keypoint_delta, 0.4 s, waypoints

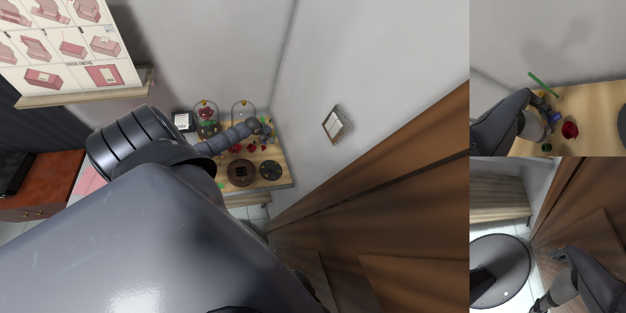R 183 730 -128, -34 90 -27, 60 43 68, 96, tips 15 -12 123, 21 106 124, 4 106 125, -13 107 122, -28 104 102. L 157 707 507, -1 100 0, -72 0 -69, 9, tips 15 -34 124, 24 -58 126, 7 -59 125, -10 -41 58, -21 -41 53. Base. Head 51 60. Camera 1536, 0 87 50, 100 0 0

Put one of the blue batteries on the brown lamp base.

R500500500 L458456488502500511497500484t501488496i499507498m500504498r499498498l500499499 B500500500 E499500
